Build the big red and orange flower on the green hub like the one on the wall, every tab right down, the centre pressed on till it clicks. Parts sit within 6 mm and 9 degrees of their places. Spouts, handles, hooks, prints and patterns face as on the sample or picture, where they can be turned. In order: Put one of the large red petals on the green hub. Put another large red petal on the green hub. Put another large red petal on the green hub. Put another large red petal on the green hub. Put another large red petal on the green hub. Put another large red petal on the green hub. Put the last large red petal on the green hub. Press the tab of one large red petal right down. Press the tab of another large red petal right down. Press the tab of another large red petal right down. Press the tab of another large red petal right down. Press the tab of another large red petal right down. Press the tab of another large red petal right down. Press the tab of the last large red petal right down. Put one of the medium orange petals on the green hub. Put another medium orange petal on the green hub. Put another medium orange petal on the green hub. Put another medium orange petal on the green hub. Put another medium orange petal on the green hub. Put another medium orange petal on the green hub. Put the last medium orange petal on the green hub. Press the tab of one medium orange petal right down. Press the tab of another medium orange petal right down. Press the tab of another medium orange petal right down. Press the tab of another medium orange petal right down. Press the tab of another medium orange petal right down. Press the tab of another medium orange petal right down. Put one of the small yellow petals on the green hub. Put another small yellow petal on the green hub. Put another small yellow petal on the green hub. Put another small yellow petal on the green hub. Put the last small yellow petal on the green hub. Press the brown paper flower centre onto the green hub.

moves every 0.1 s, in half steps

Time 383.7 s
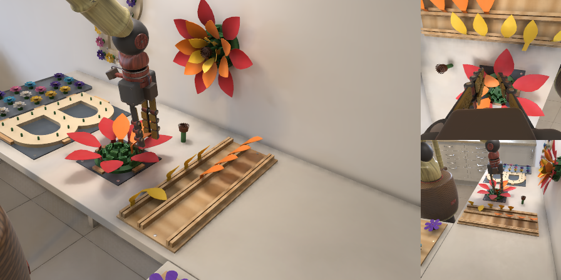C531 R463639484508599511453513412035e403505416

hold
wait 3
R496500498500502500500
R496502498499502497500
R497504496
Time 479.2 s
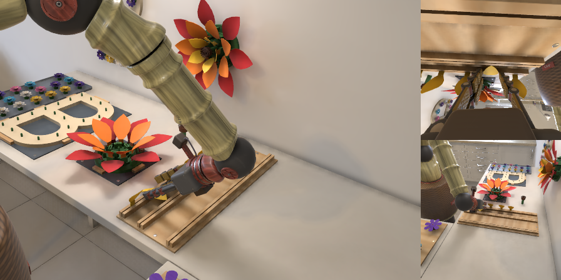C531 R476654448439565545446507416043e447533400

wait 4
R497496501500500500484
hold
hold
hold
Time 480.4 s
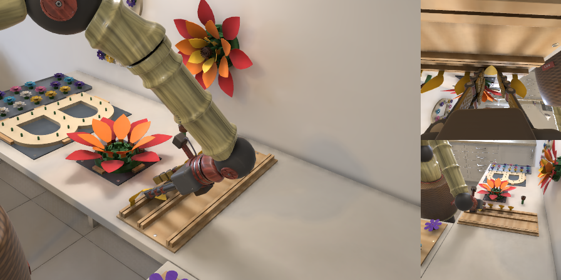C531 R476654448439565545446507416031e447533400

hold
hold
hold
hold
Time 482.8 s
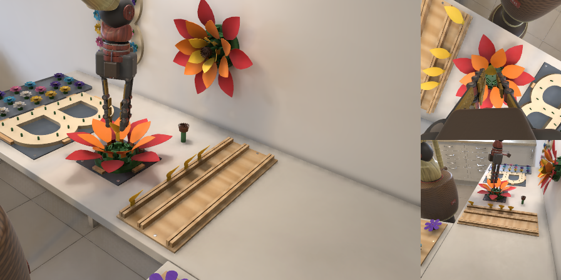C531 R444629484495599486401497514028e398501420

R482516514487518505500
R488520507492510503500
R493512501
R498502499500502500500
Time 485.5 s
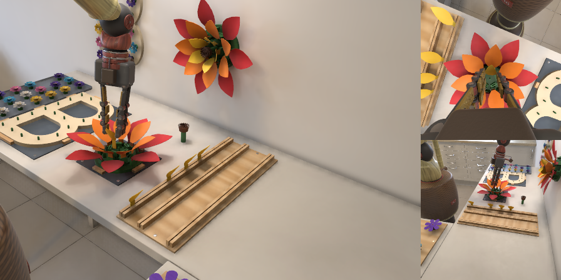C531 R442635486494598480402499520028e401505428

hold
hold
hold
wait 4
R499500497
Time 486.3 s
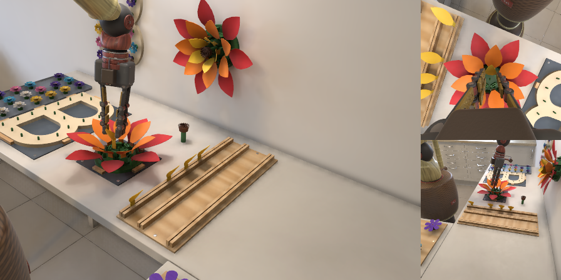C531 R442635485494598480402498520028e401505428

R500504496502498501500
R502506496
R501504498502500501500
R499502497
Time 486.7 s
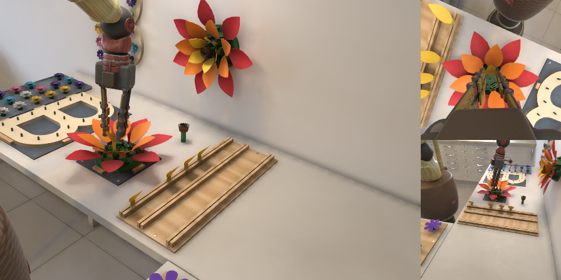C531 R442637485494598480402498520028e401505428

R499502497
R499502497
R500504496
R500504496
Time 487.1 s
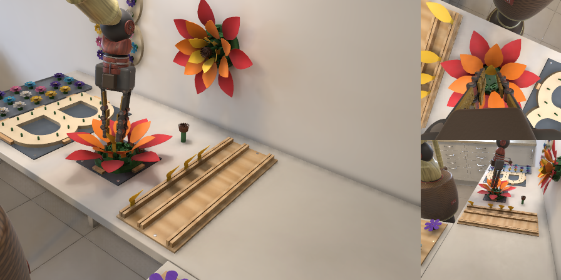C531 R442638485494598481402498520028e401506428

R500504496503500499500
R500504496505500498500
R500504496
hold
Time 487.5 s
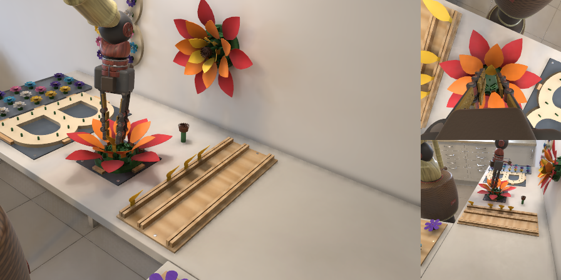C531 R442640485495598483402498520028e401506427

R499502497
hold
hold
hold
R500500500497498501500
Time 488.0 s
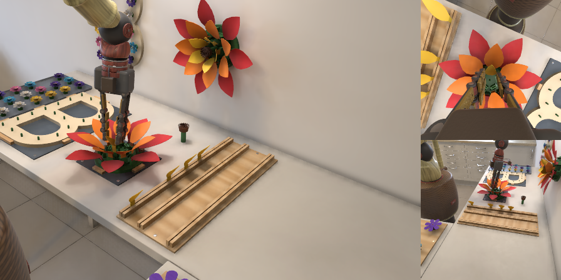C531 R441640485495598483402498520028e401506428

R502500501493496501500
R502504501495496502500
R500506500
R500506496
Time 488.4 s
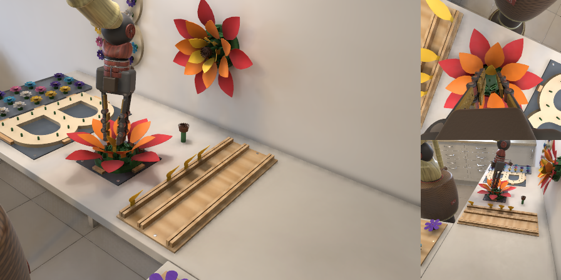C531 R442641486494598479402498518028e402507430

R498504495
R499506497
R501506498
R501506498
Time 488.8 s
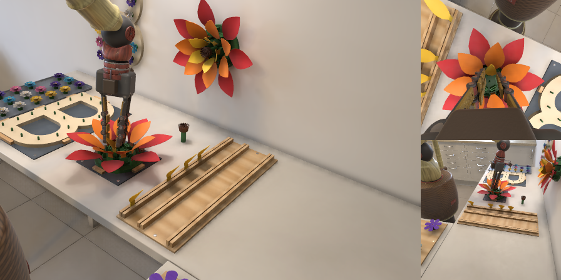C531 R442642485494598479402497518028e403508431

R499506497
hold
hold
hold
R501498498
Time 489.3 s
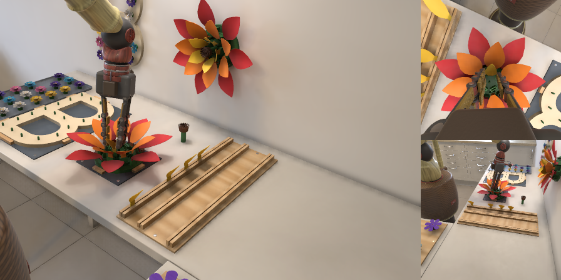C531 R441643485494598479402497518027e403508431

hold
hold
R501498498501500498513
hold
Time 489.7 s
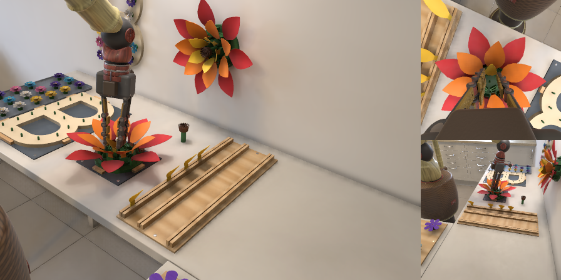C531 R442643485494598479402498518027e403508431

hold
hold
hold
hold
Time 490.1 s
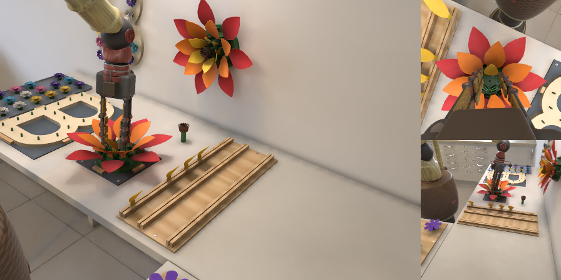C531 R442644485495598479402498518040e403508431

hold
hold
R500476500
R503452499502498501500
R511430481503490499500
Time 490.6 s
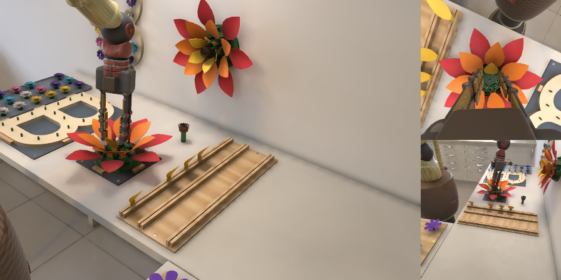C531 R442639486495598480401498517040e402506429

R519420456502480496500
R527430429501468494500
R536450411501460494500
R541472400503456493500
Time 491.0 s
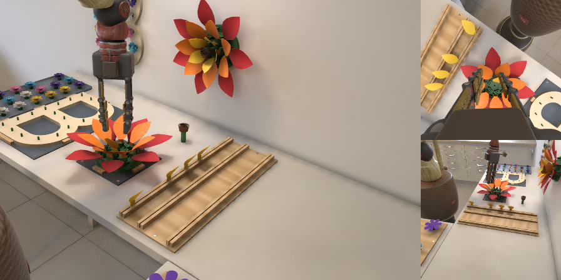C531 R446626475501598481400501499040e395498414

R543486396503454493500
R541496395503454493500
R541502395503454493500
R542512398503454493500
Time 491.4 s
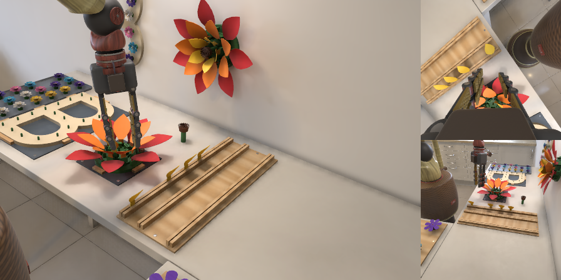C531 R457624450513599489408507461040e388493398

R538524405503458493500
R530538423503466495500
R522548444502476496500
R515546467502486496500
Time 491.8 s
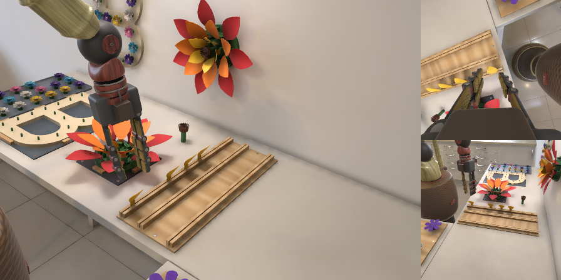C531 R463630435518598496420512441040e387493393

R510536485501494498500
R503518493
hold
R497498496
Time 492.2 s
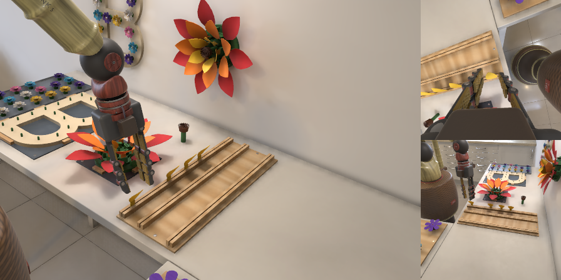C531 R465637432518598497423513437040e390495394

hold
hold
hold
R501498498
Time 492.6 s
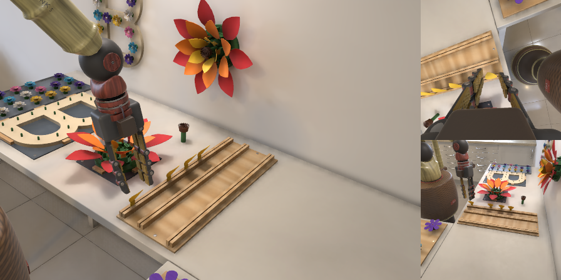C531 R465637432519598497423513437040e390495394

hold
hold
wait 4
R501510498
R503522499498498499500
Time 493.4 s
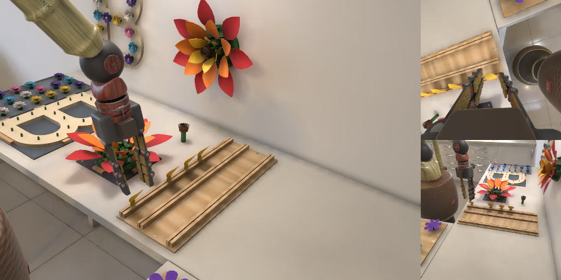C531 R465639432519598497423513437040e391495394

R504528500
R506526501
R504524497
R502518496
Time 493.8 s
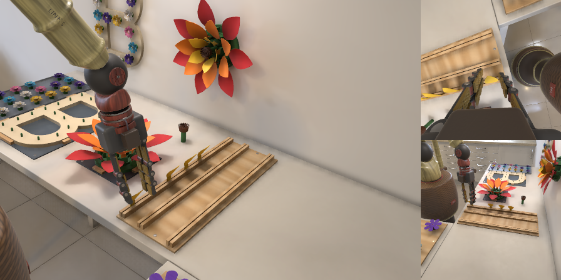C531 R466645432519598496424512437040e395498397

R502508496
hold
R499498497
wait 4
R499498497500500500485
hold
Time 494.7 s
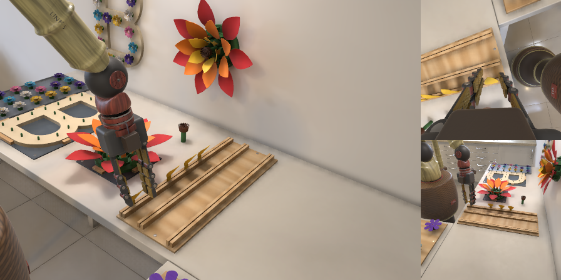C531 R466646432519598496424512437040e396498398

hold
hold
hold
hold
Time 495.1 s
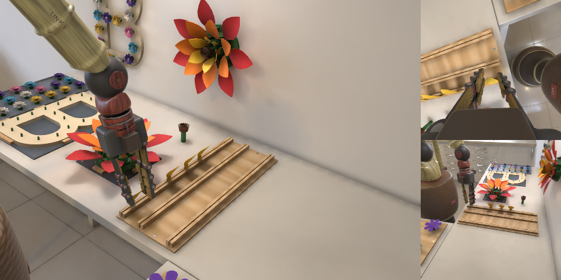C531 R466646432519598496424512437033e396498398

hold
hold
hold
hold
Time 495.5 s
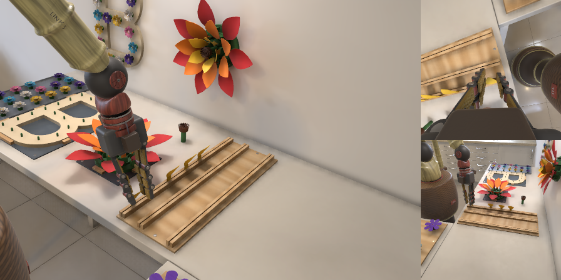C531 R466646432519598496424512437026e396498398

hold
R497476501500498500500
R496452505500490500497
R490430517500466500496
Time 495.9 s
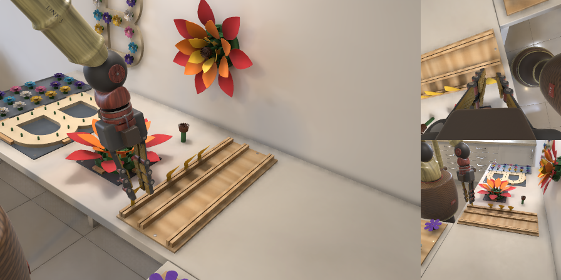C531 R466641432519598497426512434026e393496396

R481416531500442500509e450474470
R476406542500426500500e443478466
R473404547502416501500
R472410551502408501500
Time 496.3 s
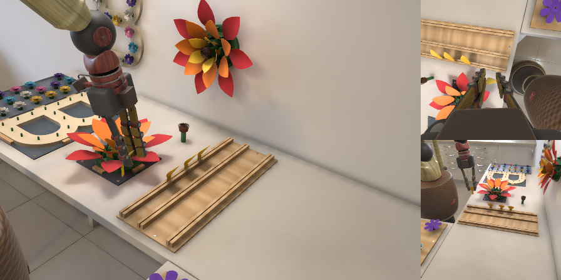C531 R461622441519598507469513406026e380491388

R471420553501406503500
R471434553501404503500
R471448553501404503500
R469464552501404503500
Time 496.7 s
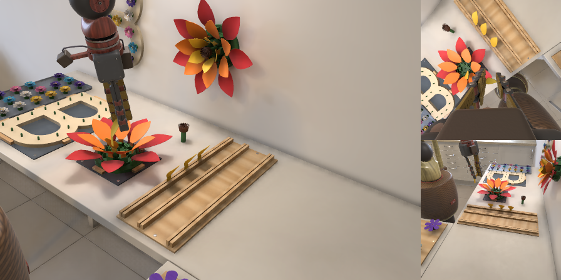C531 R455608452509598518538513408026e376488386

R469476552501404503500
R469488552502404501500
R469494552502404501500
R468504549501404503500
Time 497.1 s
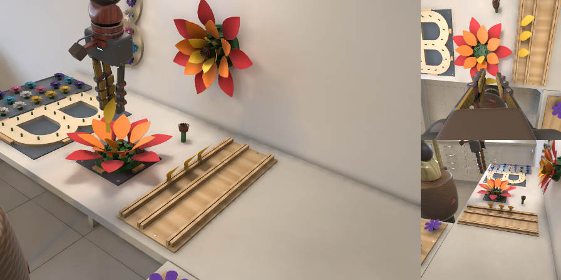C531 R448605464494598519589514456026e382489391

R468510549501404503500
R471520548501404503500
R471528548499406502500
R469538547500406500500
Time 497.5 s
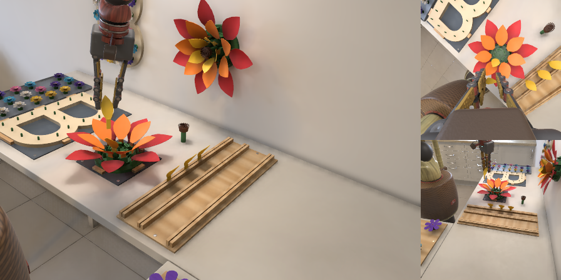C531 R441610475481598508595516526026e391492403

R469548547500406500500
R470556545500408500500
R471562544501412503500
R476558537502422501500
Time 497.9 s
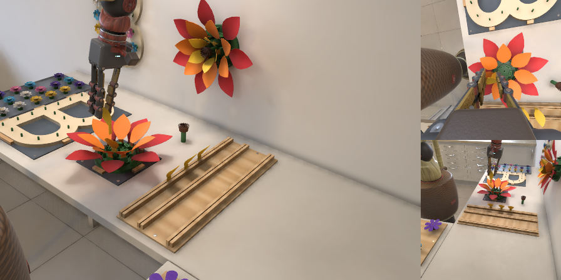C531 R436620485480598495562517576026e398498418

R479550530502436501500
R487538518503458499500
R493530506501478498500
R497514501
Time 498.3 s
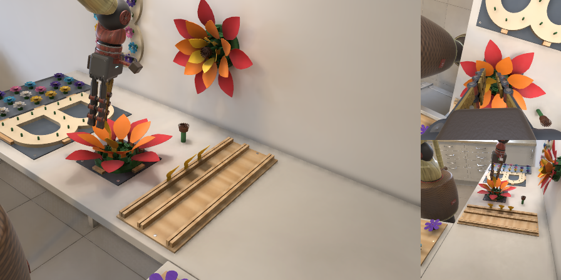C531 R432632491483598487525517595026e399503427

R500504500502498501500
R501498498
R500498496500500500500
hold
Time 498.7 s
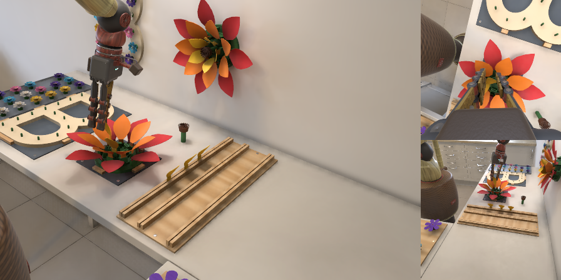C531 R432633492483598487524517596026e400503427

R499496497
hold
hold
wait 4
R500500496503498504500
